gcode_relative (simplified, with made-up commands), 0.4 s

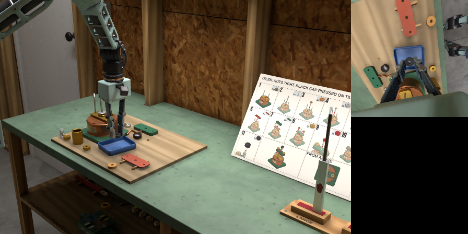R 512 -38 81, -1 1 -100, -100 0 1, 27. Base. Camera -304 -1131 650, 66 66 -36, 70 -71 0

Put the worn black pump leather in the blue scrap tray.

G91 G1 X-0.5 Y0.1 Z-35.7 A0.0 B0.0 C0.0 S0.0
